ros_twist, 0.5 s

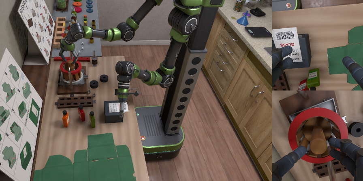R 700 1 182, -1 0 -100, -97 25 1, 41, tips 0 -29 145, 12 28 147, -12 29 147. L 407 435 176, 0 0 -100, 18 98 0, 90, tips 0 54 146, 12 -53 147, -12 -52 146. Base. Camera 555 1306 1170, -17 -70 -69, -98 16 9

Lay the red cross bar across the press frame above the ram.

right_twist: {linear: {x: -0.106, y: -0.083, z: -0.004}, angular: {x: 0.10, y: -0.19, z: -0.67}}
right_gripper: {position: 0.044}
right_thumb: {thumb_x: 0.000, thumb_y: -0.003, thumb_z: 0.000}
right_index: {index_x: 0.000, index_y: 0.002, index_z: 0.000}
right_middle: {middle_x: 0.000, middle_y: 0.002, middle_z: 0.000}
left_twist: {linear: {x: 0.000, y: 0.000, z: 0.000}, angular: {x: 0.00, y: 0.00, z: 0.00}}
left_gripper: {position: 0.090}
left_thumb: {thumb_x: 0.000, thumb_y: 0.000, thumb_z: 0.000}
left_index: {index_x: 0.000, index_y: 0.000, index_z: 0.000}
left_middle: {middle_x: 0.000, middle_y: 0.000, middle_z: 0.000}
cmd_vel: {linear: {x: 0.000, y: 0.000}, angular: {z: 0.000}}
